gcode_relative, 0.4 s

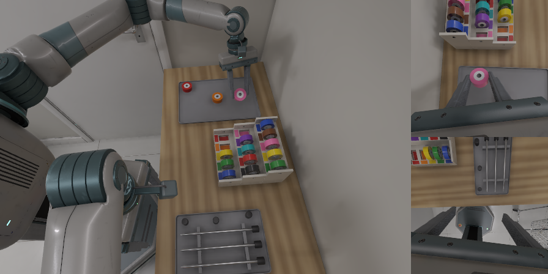R 442 -5 1061, 0 0 -100, 0 -100 0, 128. L 656 489 934, 16 -30 -94, -94 -35 -5, 49. Base. Camera 600 -58 1556, -8 47 -88, 99 11 -3

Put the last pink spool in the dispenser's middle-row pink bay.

T2 G91 G1 X9.8 Y-55.4 Z27.0 A15.6 B5.1 C-1.2 S44.7
